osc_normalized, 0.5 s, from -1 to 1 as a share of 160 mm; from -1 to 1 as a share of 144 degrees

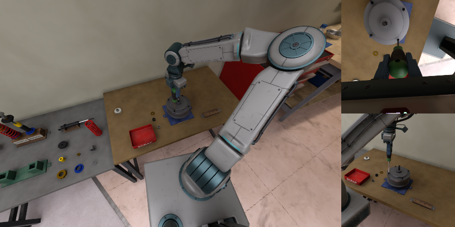R 470 4 273, 1 -3 -100, -91 -42 0, 31. Base. Head -12 55. Camera -7 135 796, 55 -12 -82, -22 -98 0

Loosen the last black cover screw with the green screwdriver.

[0.008, -0.003, 0.001, 0.003, -0.005, 0.429, 0.61, 0.000, 0.000, 0.000, 0.000, 0.000]
